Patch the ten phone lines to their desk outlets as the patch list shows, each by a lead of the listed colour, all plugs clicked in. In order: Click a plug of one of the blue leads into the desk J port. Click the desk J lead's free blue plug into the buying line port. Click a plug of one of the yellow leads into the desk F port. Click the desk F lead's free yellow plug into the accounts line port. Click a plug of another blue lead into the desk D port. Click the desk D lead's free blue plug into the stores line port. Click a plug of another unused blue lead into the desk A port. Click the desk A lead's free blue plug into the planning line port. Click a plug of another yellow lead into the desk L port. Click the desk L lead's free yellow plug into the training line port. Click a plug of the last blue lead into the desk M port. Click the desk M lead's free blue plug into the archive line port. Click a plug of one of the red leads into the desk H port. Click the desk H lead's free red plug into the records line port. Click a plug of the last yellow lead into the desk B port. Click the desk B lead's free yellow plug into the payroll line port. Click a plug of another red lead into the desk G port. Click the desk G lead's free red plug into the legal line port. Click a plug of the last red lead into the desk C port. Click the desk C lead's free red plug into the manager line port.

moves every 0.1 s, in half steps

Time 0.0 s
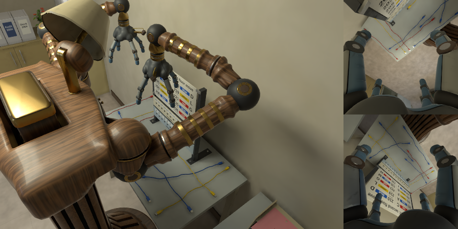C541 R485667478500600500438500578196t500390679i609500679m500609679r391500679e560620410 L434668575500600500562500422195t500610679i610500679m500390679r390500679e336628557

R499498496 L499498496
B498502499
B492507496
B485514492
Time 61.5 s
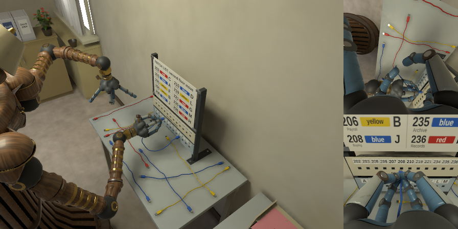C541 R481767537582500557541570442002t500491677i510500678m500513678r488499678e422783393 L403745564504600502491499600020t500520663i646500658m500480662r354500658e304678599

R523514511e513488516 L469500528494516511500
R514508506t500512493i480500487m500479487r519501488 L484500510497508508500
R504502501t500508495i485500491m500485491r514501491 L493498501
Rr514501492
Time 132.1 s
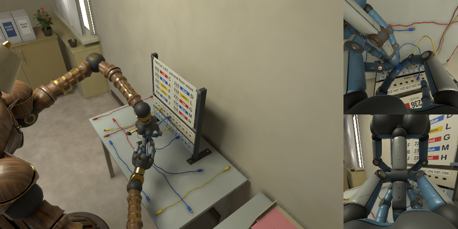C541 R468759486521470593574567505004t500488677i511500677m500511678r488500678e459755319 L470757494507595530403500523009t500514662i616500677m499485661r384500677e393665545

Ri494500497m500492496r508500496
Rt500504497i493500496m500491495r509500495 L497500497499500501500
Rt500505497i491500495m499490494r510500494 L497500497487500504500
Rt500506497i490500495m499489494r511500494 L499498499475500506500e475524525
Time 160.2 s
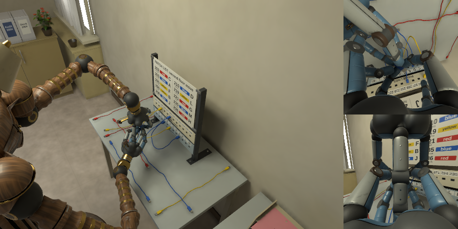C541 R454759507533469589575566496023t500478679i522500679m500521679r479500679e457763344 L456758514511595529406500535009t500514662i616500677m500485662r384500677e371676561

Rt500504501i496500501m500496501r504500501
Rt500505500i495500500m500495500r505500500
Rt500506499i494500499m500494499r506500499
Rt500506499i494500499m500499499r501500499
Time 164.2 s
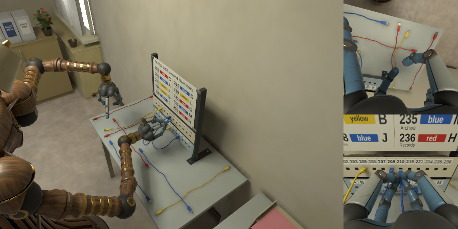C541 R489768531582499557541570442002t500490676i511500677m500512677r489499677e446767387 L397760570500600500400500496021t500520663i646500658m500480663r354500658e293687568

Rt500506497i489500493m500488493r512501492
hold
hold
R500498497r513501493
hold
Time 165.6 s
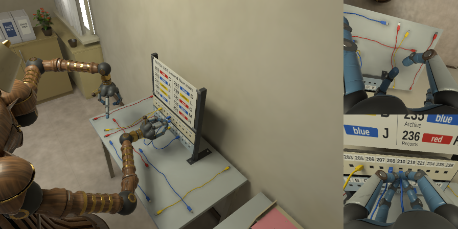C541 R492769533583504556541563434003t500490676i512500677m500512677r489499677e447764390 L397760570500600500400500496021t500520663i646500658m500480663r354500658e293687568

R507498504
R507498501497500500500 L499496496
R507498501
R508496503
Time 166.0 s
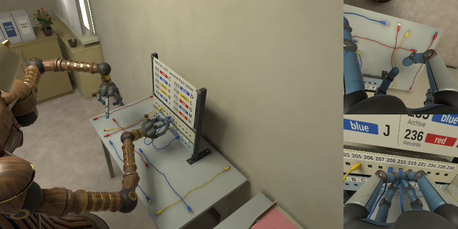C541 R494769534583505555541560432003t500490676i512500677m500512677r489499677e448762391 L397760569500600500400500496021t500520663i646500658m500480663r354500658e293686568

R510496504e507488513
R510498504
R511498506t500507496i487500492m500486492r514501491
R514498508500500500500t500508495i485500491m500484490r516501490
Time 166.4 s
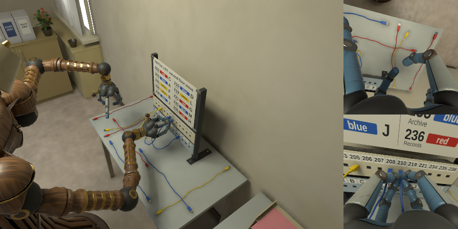C541 R496769535583505555541560432003t500490676i512500677m500512677r489499677e449761393 L397760569500600500400500496021t500520663i646500658m500480663r354500658e293687568

R516498507t500510494i483499489m500482488r518501488
R517498508i482499489m500481488r519501488
R517498508
R510498504
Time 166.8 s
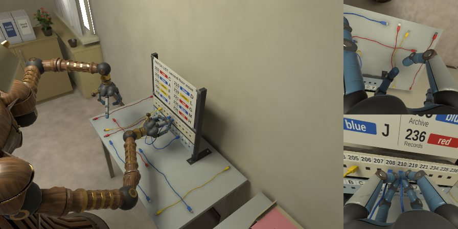C541 R497769537583506555541560431002t500490676i512501677m500512677r489499677e449760394 L397760569500600500400500496021t500520663i646500658m500480663r354500658e293687568

R506498500
R501498496
R500498497
hold
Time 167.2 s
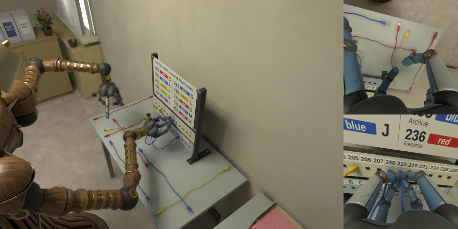C541 R497769536583506555541560431002t500490676i511501677m500512677r489499677e449761393 L397760570500600500400500496021t500520663i646500658m500480663r354500658e293687568

hold
R499498496
R496498496
Rt500508495i485500490m500484490r516501490 L500498497
R496498496t500506497i488500493m500487493r513501493
Rt500501498i494500495m500493495r507501495
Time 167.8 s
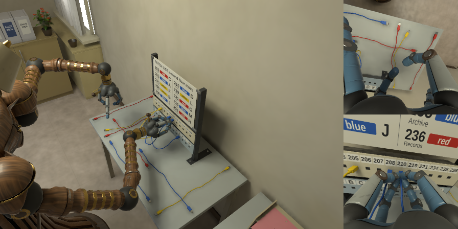C541 R497769536583506555541560432003t500490677i511500677m500512677r489499678e449761393 L397760570500600500400500496021t500520663i646500658m500480663r354500658e293687568

Rt500493501i504500499m500504499r496501499
Rt500488502i511500501m500511501r489501501
Rt500488503i513500503m500513503r487501502
Ri509500503m500509503
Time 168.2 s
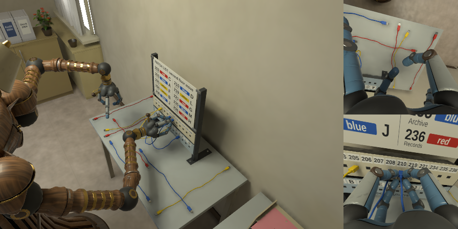C541 R497769536583506555542560432025t500477679i522500678m500522678r478500678e449761393 L397760569500600500400500496021t500520663i646500658m500480663r354500658e293687568

Rr496500501
Rm500501500
hold
hold
R487496487t500496500i505500500m500504500r496500500e501498499
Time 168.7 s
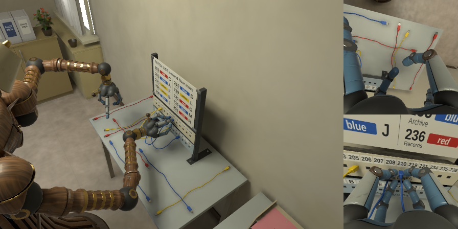C541 R496769536583506555541560432029t500476679i524500679m500524679r476500679e449761393 L397760569500600500400500496021t500520663i646500658m500480663r354500658e293687568

R473494479e500504492
R458492466e494516480
R445486456e492522475
R441462455e496516479
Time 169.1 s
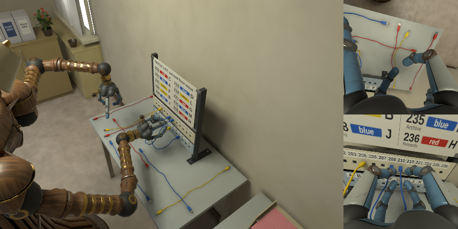C541 R486766529583506556542560432036t500472679i528500679m500528679r472500679e448764388 L397760569500600500400500496021t500520663i646500658m500480663r354500658e293687568

R443438458e500508486
R441424455e501504490 L508496489500498500500
R435422449t500498500i502500500m500503500r498500500e501504490 L518496476500494500500
R429440429501500499500t500493500i506500500m500507500r493500500e496516470 L535496456500490500500
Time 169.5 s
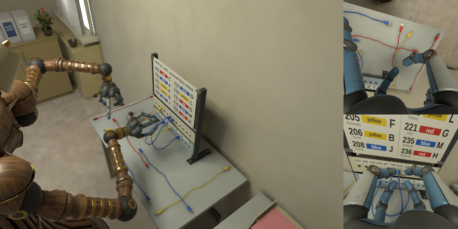C541 R472751519582506556542560432039t500471679i529500679m500529679r471500679e448766383 L400760566500600500400500493021t500520663i646500658m500480663r354500658e295687569

R432460409504496496500e493528445 L551494441500486500500
R462482408507492496500e506520421 L554494435501484501500
R499498417510490496500e521504405 L551494438500486500500
R514506421511490497500e521500397 L551494441500486500500
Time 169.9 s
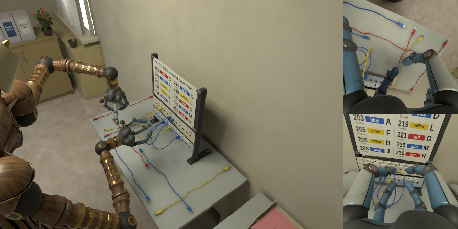C541 R465748500578501562548562438050t500465679i534500679m500534679r465500679e449770366 L412759553500600500402500481021t500520663i646500658m500480663r354500658e308686571

R516510422510488496500e514500390 L550494442500486500500
R518510422510486496500e514492384 L550494442500486500500
R523510421510486496500e513482383 L550494442499486499500
R524512419510486496500e511474381 L550494439499486499500
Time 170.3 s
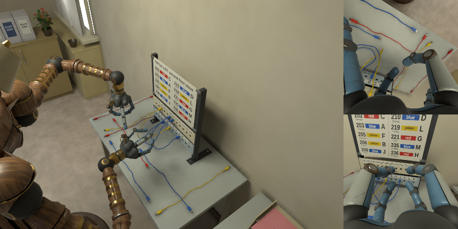C541 R469750483572494570556565449050t500465679i534500679m500535679r465500679e452769340 L423758540499600500405499470021t500520663i646500658m500480663r354500658e322685572

R523512415511486497500e509466376 L554494435500486500500
R525514409511484497500e501458371 L559494432501484499500
R528514407511484497500e492452367 L562494429501482499500
R530514400513482496500e480446364 L565494424499482499500
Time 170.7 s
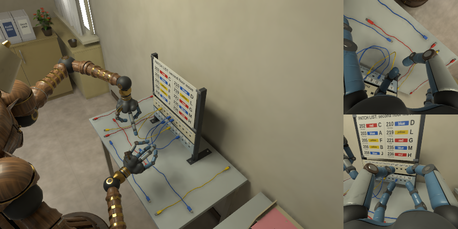C541 R474753464563485576563568462050t500465679i534500679m500535679r465500679e451760312 L436757525499600501409500458021t500520663i646500658m500480663r354500658e341684571

R530516394513480496500e469444367 L568492418499482499500
R530518397511480494500e462446377 L575492411500478500500
R527518402511482494500e465448400 L582492407500476500500
R521516425508486497500 L574494415500480497500
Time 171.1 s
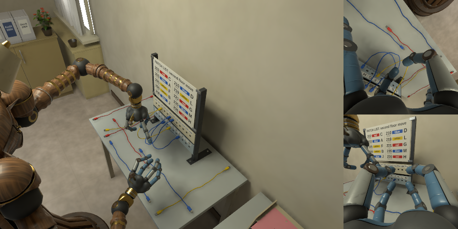C541 R479756442552476582569569477050t500465679i534500679m500535679r465500679e443749285 L453756505499600500418499443021t500520663i646500658m500480663r354500658e365684564

R513510453506490497500 L561494431500484497500
R504502479 L541494453499490499500e559500472
L523496472499494499500e535494482
L508498489500496497500e513498493
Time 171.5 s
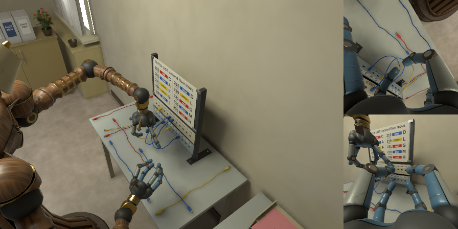C541 R480757438549474583570568480050t500465679i534500679m500535679r465500679e441744280 L462755495499600500422499437021t500520663i646500658m500480663r354500658e378683558

hold
hold
hold
hold
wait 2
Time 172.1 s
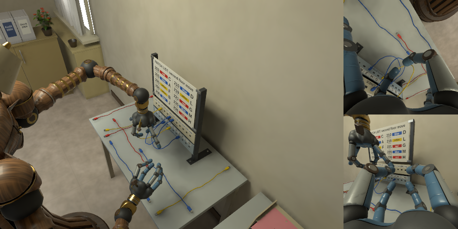C541 R480757438549474583570568480050t500465679i534500679m500535679r465500679e441745280 L462755495500600500423500437021t500520663i646500658m500480663r354500658e378683558

R497500503 L496500501
hold
L496500501
hold
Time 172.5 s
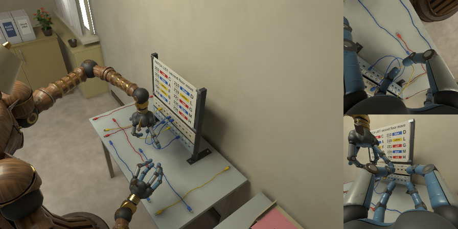C541 R480757439549474583570568480050t500465679i534500679m500535679r465500679e441745280 L461756496500600500423500437021t500520663i646500658m500480663r354500658e378683558

hold
B499503500
B498514500
B495529500
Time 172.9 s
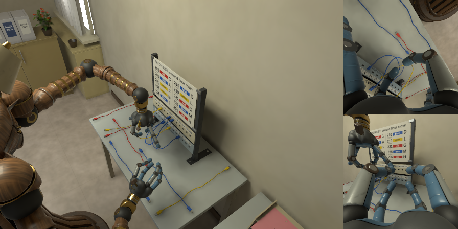C541 R479758441549474583570568480050t500465679i534500679m500535679r465500679e440745282 L460755498499600501423500437021t500520663i646500658m500480663r354500658e376683560

B493541500
B492545501
L496498504 B493541501
B495529500
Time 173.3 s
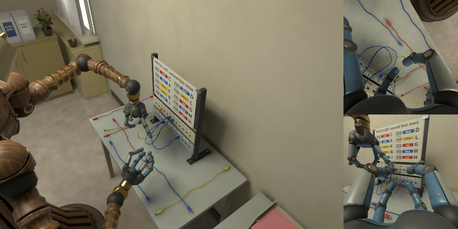C541 R467757458548474584571568480050t500465679i534500679m500535679r465500679e430746298 L448756515500600500423500436021t500520663i646500658m500480663r354500658e365683575

B498512499
hold
hold
hold
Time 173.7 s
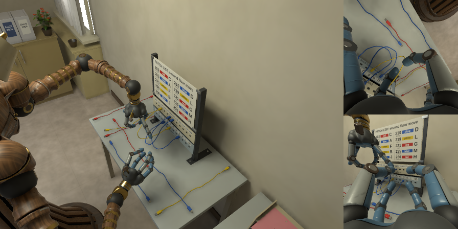C541 R467758457549474583570568480050t500465679i534500679m500535679r465500679e427745300 L449755514499600500422500437021t500520663i646500658m500480663r354500658e365683577

hold
hold
hold
hold
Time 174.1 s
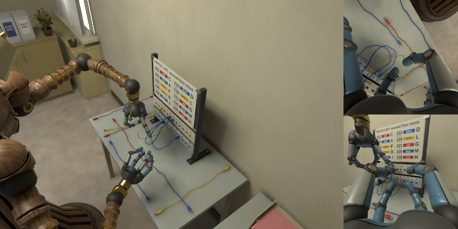C541 R466757459549474584570568480050t500465679i534500679m500535679r465500679e428745300 L447755516500600500423500437021t500520663i646500658m500480663r354500658e364683578

hold
hold
R508498489 L497512500
R521496476500502500500 L494530500
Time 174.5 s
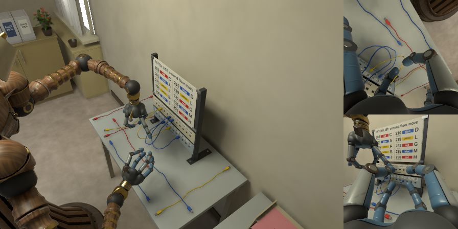C541 R468757457549474583570568480050t500465679i534500679m500535679r465500679e427745299 L448758515500600500423500437021t500520663i646500658m500480663r354500658e364684578

R541494453500504500500e496470473 L493558499
R561492434500506500500e494454463 L494582497
R576490418500508500500e492444458 L494596497
R585490407500510500500e490440459 L494598497
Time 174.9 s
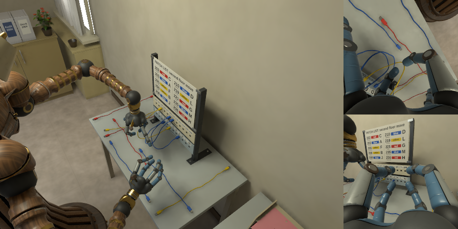C541 R483756441553475581569568476050t500465679i534500679m500535679r465500679e425735291 L447776515499600500423500437021t500520663i646500658m500480663r354500658e365693578

R588490404500510500500e490442462 L494590497
R591488404501510499500e493444467 L496580499
R589488405501510499500e494450475 L497576500
R585490407500510500500e496452479 L497574500
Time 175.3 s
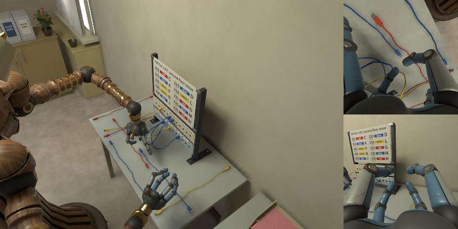C541 R503754419558474577567568472050t500465679i534500679m500535679r465500679e423722283 L447795515499600500423499437021t500520663i646500658m500480663r354500658e365704576

R579490415500508500500e499458484 L496574501
R568490426500508500500e500470492 L497570500
R547492448500508500500e501482496 L499554501
R528494469 L497536500
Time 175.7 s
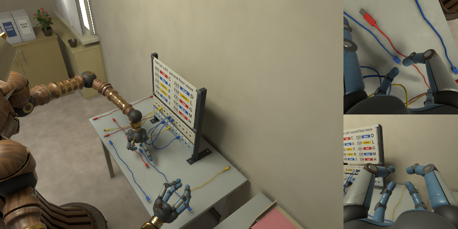C541 R515752405562474574566568469050t500465679i534500679m500535679r465500679e422713280 L447808515499600500423499437021t500520663i646500658m500480663r354500658e365712575

R511496489 L496516501
hold
R496498501
hold
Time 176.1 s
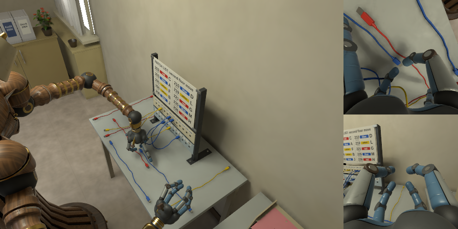C541 R517752403562474574566568469050t500465679i534500679m500535679r465500679e422712280 L446810515500600500423500437021t500520663i646500658m500480663r354500658e365714574

hold
hold
hold
R497498503
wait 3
L503510506499504499500
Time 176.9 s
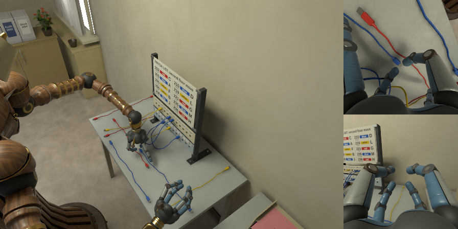C541 R517752403562474574566569468050t500465679i534500679m500535679r465500679e422713280 L447810515500600500422500437021t500520663i646500658m500480663r354500658e365714574

R496496501 L508522511499508499500
L511528514500510500500
L510528513500510500500e513508490
L506524508
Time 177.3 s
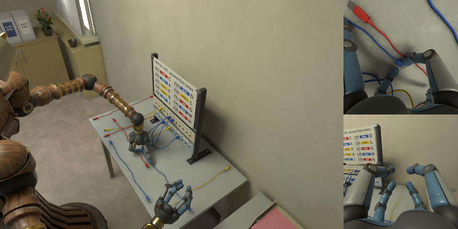C541 R517752403562474574566569468050t500465679i534500679m500535679r465500679e422713280 L449817517500600500418499443021t500520663i646500658m500480663r354500658e366716573

L501518504
L497516500
L497514500t500497500m500503500
Lt500495500m500505500
